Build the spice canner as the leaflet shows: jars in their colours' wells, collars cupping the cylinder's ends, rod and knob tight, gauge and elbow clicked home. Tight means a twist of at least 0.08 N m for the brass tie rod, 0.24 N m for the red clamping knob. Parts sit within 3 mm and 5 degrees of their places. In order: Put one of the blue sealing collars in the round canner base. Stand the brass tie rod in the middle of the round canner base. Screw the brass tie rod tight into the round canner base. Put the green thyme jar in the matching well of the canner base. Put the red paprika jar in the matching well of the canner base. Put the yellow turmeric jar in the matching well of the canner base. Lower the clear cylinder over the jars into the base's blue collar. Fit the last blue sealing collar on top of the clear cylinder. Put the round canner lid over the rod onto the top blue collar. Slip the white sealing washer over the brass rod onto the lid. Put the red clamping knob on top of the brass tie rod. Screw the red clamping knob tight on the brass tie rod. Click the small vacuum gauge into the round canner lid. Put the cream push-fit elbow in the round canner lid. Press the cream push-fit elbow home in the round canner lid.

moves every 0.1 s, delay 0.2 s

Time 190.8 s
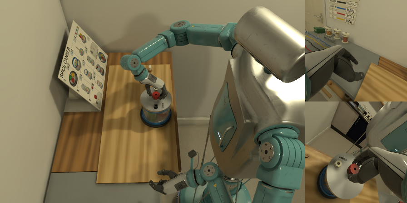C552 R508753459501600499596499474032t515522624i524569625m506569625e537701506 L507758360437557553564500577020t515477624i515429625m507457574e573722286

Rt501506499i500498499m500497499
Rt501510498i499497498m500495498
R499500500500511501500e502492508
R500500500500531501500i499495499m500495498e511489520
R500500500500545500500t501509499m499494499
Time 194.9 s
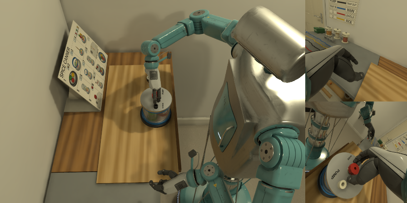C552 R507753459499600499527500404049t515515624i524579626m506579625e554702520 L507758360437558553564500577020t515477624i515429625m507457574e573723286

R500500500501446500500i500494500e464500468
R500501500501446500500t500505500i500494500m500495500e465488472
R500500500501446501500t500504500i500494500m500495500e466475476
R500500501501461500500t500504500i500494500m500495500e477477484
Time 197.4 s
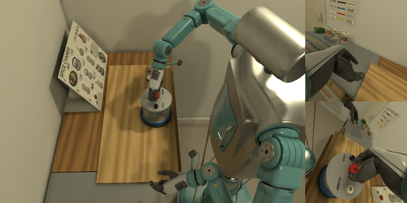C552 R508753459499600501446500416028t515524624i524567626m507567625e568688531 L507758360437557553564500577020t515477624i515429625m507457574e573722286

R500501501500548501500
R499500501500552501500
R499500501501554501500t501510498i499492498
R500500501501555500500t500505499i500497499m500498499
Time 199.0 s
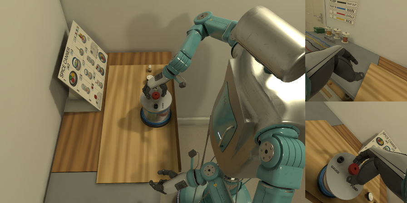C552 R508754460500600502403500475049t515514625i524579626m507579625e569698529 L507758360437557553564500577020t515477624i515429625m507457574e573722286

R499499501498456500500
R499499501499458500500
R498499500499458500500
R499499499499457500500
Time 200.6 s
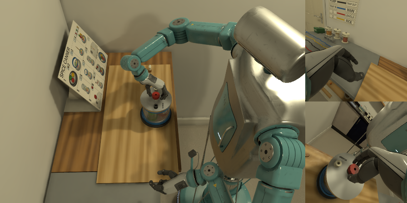C552 R508753459501600499600499493036t515521625i524572626m507573625e531693503 L507758360437558553564500577020t515477624i515429625m507457574e573723286

Rt499500500i500501500m500495500
Rt500502499i500497499m500499499
Rt500508498i499495499m500498499
Rt501510498m500497499
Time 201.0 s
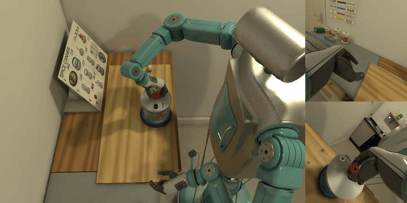C552 R508753460501600499599499516031t515522625i524569626m507569626e530690501 L507758360437557553564500577020t515477624i515429625m507457574e573723286

Rt501510498i499495499m500496499
R500500500500508500500t501510498
R500500500500528500500i499494499
R500500500500545500500t501510498m500496498
R500500500500552500500e522500528
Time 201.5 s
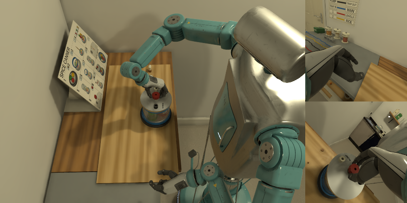C552 R508753459501600499600499506029t515524624i524568625m507568625e531691504 L507758360438558553564500577020t515477624i515429625m507457574e573723286

R500500500500553500500t501511498
R500500500500553500500t502512497i499493498m499495498
R500500500500552500500t502513497m499494498
R500500500500552501500e536493530
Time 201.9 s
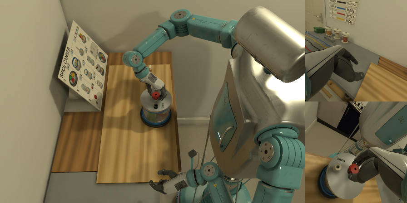C552 R508754459500600499577500437029t515524624i524568626m507568625e542691516 L507758360438558553564500577020t515477624i515429625m507457574e573723286

R499500500500553501500
R499500500499553501500i499492498
R499500500499550501500t501508499i499495499m500496499
R499500501500545500500t500501500i500499500m500499500
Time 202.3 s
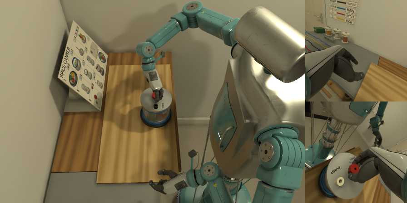C552 R508754459499600500521501402029t515524624i524568625m506568625e553689524 L507758360438557553564500577020t515477624i515429625m507457574e573723286

R499500501500540500500t500499500i500501500m500501500
R499500500500531501500t500499500i500501500m500502500
R500500500499519501500t500498500i499502500m500502500
R500500500499507500500t500498500i500502500m500503500
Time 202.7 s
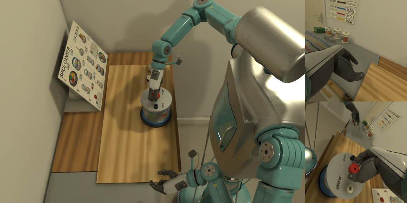C552 R507753459499600501451500413031t515523624i524569626m506569625e566685531 L507758360437557553564500577020t515477624i515429625m507457574e573723286

R500500500500497500500t500492500i500509500m500507500
R500501500501486500500m500508500e494498498
R500501500501474499500t500495500
R500500500500465499500
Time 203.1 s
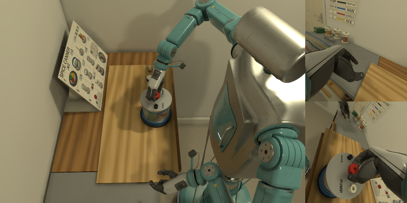C552 R507753459499600500446499416041t515518624i524575626m506574625e566685531 L507758360437558553564500577020t515477624i515429625m507457574e573723286

R500500500500458500500
R500500499500451500500
R500500499499447500500e464508478
R500499499499446500500
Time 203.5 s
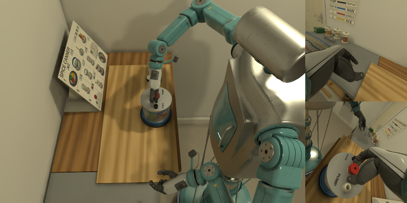C552 R508754460499600500496500400049t515515624i524579626m506579625e557688526 L507758360437558553564500577020t515477624i515429625m507457574e573723286

R500500500500447500500
R500500500501447500500
R500500500501447500500e467501468
R500500501501447500500t500502500i500498500m500499500
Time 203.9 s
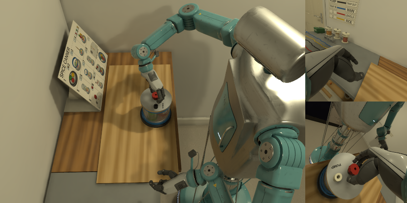C552 R508754459500600498567499426049t515515624i524579626m506579625e541691515 L507758360437558553564500577020t515477624i515429625m507457574e573723286

R500500501501447501500t500506500i500494500m500495500
R500501500501446501500e478495472
R500501500500446500500t500505500i500494500m500495500e479483475
R499500500500448500500t500504500i500493500m500495500e482476479
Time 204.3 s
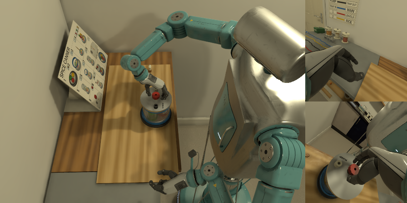C552 R508753459500600498600499494043t515518624i524575626m506576625e531690503 L507758360437558553564500577020t515477624i515429625m507457574e573723286

R499500501501463500500t500504500i500493500m500495500
R500500500501483500500t500504500i500493500m500495500
Rt500499500i500498499m500495500
R500500500m500495500
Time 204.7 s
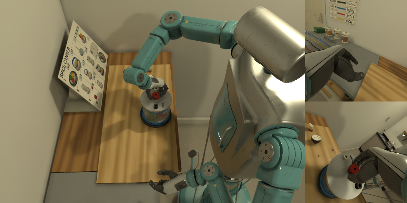C552 R508754460501600500585499553032t515522625i524568626m506570625e526684497 L507758360437557553564500577020t515477624i515429625m507457574e573723286

Rm501498500
Rt500507499i499495499
Rt501513498i499493499m500497498
R500500500500506500500
R500500500500524500500
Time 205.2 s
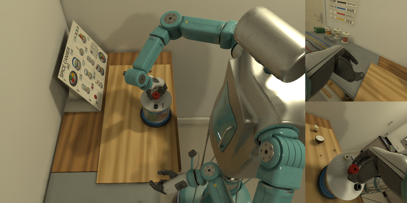C552 R508753460501600500584499554030t515522625i524567625m507568626e526684497 L507758360437557553564500577020t515477624i515429625m507457574e573723286

R500501500500541500500i499493499m500496499e509503514
R500500500500548500500
R500500500500549501500
R500501500500549501500t502512497i498492498m500495498e520502527
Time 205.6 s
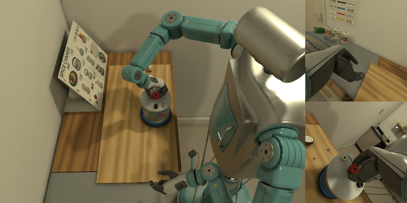C552 R508754460501600500599499517029t515523625i525567626m506568625e529685502 L507758360437557553564500577020t515477624i515429625m507457574e573723286

R500501500499549500500t502513497m500494498
R500501500499549500500t502514497
R499500500500549500500e528498529
R499500500500549500500
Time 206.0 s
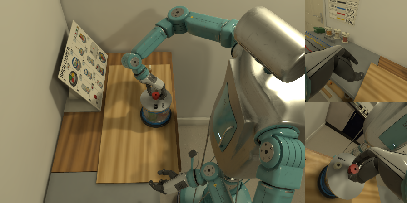C552 R508754459500600499585499448029t515523624i524566626m507568625e538686513 L507758360438557553564500577020t515477624i515429625m507457574e573723286

R499501500500549501500i499491498
R499501500500549501500
R499500501500548501500t501509499i499494499m500496499e533491522
R499501501500546501500t500502500i499499500m500499500
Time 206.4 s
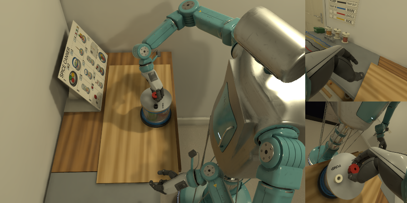C552 R508754459499600500530500405029t515524624i525567626m507568625e552684524 L507758360438557553564500577020t515477624i515429625m507457574e573723286

R499501501500543500500t500499500i499501500m500501500
R499501501500530500500t500498500i499501500m500501500
R500501500500515501500t500498500i500502500m500502500
R500500500500502501500t500497500i500502500m500502500
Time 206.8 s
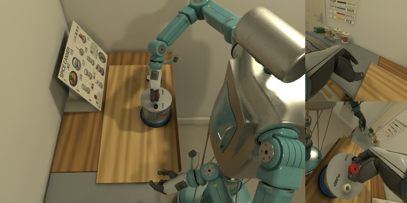C552 R508754459500600500467500406032t515522625i524569626m507569626e562682530 L507758360437557553564500577020t515477624i515429625m507457574e573723286

R501500500500493500500t500494500i500509499m500506500
R500501500500479500500t500493500i500510499m500508500
R500501500500465500500t500495499i500508499
R500500500500456500500t500498500i500503500e471504484
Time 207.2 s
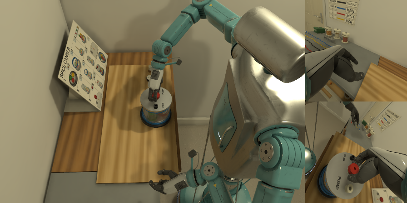C552 R508754460499600500467500406040t515518625i524574626m507573626e561682530 L507758360437557553564500577020t515477624i515429625m507457574e573723286

R500499499500452500500
R500499499500450500500
R500500500500450500500
R500500500500450500500e466503471
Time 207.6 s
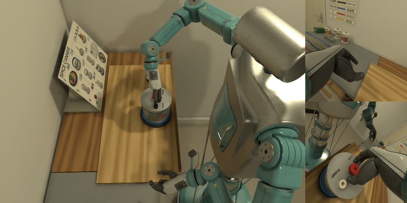C552 R508754459499600499530500405049t515515625i524579626m507578626e548684522 L507758360437558553564500577020t515477624i515429625m507457574e573723286

R500501500501450500500
R500501501501450500500
R500500501501450500500e474497470
R500500501500450501500
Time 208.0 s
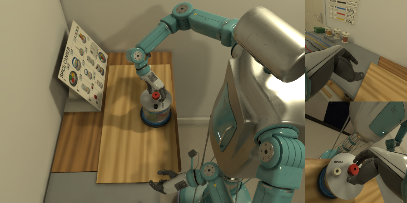C552 R508754459500600498586499449049t515515625i524579626m507578626e535686510 L507758360437558553564500577020t515477624i515429625m507457574e573723286

R499500500500450501500t500502500i499499500m500499500
R500500500501450500500t500506500i499494500m500494500
R500500500501450500500e487492480
R500500500500450500500t500505500i500494500m500494500e488482483
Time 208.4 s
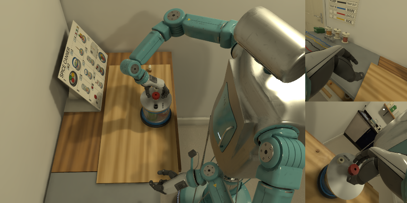C552 R508754460501600498598500519048t515516625i524579626m507578626e527685500 L507758360437558553564500577020t515477624i515429625m507457574e573723286

R499500500500451500500t500505500i500494500m500494500e490476486
R500500500500463500500t500505500i500494500m500494500e493480489
R500500500500483500500t500505500i500494500m500494500
R500500500500496500500t500500499i500494500m500499500
